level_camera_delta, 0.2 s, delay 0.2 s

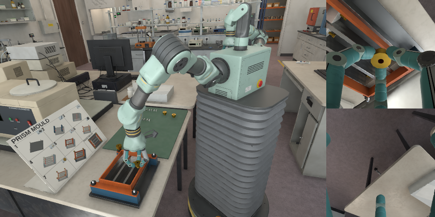R 442 319 1379, 0 100 0, -99 0 12, 142, tips 0 -82 147, 71 41 147, -71 41 147. L -141 570 641, 0 100 0, 83 0 -56, 21, tips 0 18 145, 15 -9 145, -18 -10 146. Base. Camera 692, -3 44 90, 100 6 0

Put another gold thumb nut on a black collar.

R500500500 L490502410499448501498t500472483i466517472m536522470 B500500500
